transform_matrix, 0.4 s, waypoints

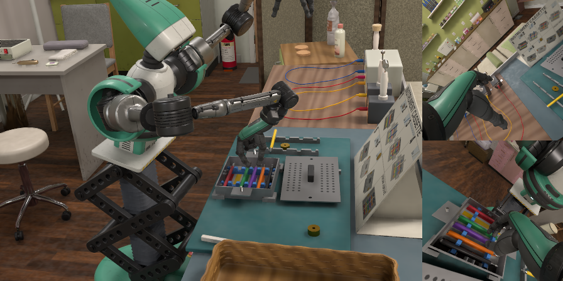R 467 -140 73, 7 -5 -100, -99 -12 -6, 15, tips 15 32 125, 24 60 126, 6 62 125, -10 42 60, -22 40 55. L 480 280 410, 0 0 -100, -100 0 0, 96, tips 15 12 123, 21 -106 124, 4 -106 125, -13 -107 122, -28 -104 102. Base. Camera 893 -1366 765, -37 82 -43, 92 38 -8
right matrix: 0.116 -0.991 0.070 0.467 -0.992 -0.119 -0.046 -0.140 0.054 -0.064 -0.996 0.073; gripper: 0.015; thumb: 0.015 0.032 0.125; index: 0.024 0.060 0.126; middle: 0.006 0.062 0.125; ring: -0.010 0.042 0.060; little: -0.022 0.040 0.055
left matrix: 0.001 -1.000 -0.001 0.480 -1.000 -0.001 0.000 0.280 0.000 0.001 -1.000 0.410; gripper: 0.096; thumb: 0.015 0.012 0.123; index: 0.021 -0.106 0.124; middle: 0.004 -0.106 0.125; ring: -0.013 -0.107 0.122; little: -0.028 -0.104 0.102
base: 0.000 0.000 0.000

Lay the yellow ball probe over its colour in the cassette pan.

right matrix: 0.150 -0.988 0.022 0.463 -0.988 -0.151 -0.015 0.008 0.018 -0.019 -1.000 0.090; gripper: 0.024; thumb: 0.015 0.027 0.124; index: 0.024 0.066 0.126; middle: 0.006 0.066 0.125; ring: -0.010 0.042 0.064; little: -0.021 0.039 0.059
left matrix: 0.001 -1.000 0.000 0.480 -1.000 -0.001 -0.001 0.280 0.001 0.000 -1.000 0.409
